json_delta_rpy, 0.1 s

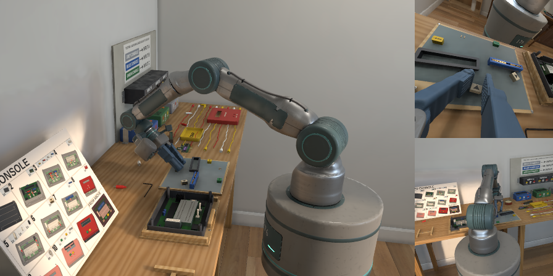R 392 -365 24, -64 43 -64, 48 87 10, 21. Base. Camera 606 1015 660, -21 -91 -35, -98 21 4

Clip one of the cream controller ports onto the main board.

{"arm": {"position": {"x": -0.4, "y": 1.9, "z": 5.0}, "grip": 0.19}}
